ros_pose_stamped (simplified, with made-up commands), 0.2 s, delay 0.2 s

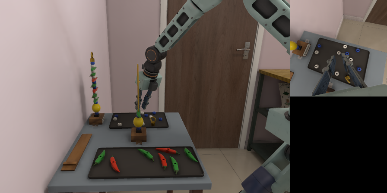R 517 -398 836, 18 -38 -91, -89 -45 1, 25. Camera 598 501 1170, -10 -95 -30, -99 11 0
pose: {position: {x: 0.5173, y: -0.3981, z: 0.8360}, orientation: {x: 0.833, y: -0.511, z: 0.181, w: 0.114}}
gripper: {position: 0.0253}

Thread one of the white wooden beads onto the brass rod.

pose: {position: {x: 0.5293, y: -0.4261, z: 0.8164}, orientation: {x: 0.843, y: -0.493, z: 0.187, w: 0.108}}
